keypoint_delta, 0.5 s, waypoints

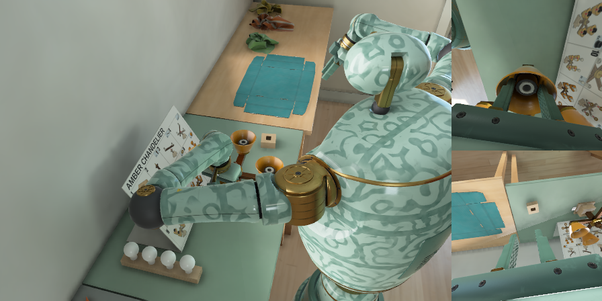R 345 721 1248, -47 88 7, -14 0 -99, 31. L -27 878 835, 9 98 18, -89 0 45, 42. Base. Camera 1047, -2 66 76, 100 3 0

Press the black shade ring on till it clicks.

R500500500 L508487517481504472489504467 B500500500
